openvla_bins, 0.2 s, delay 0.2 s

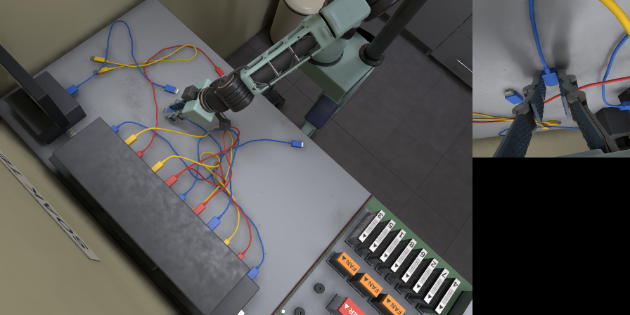R -179 -132 1025, -63 5 77, -34 87 -34, 20. Base. Camera 1786, 12 -32 -94

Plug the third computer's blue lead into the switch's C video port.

128 128 128 128 128 128 0 128 128 128
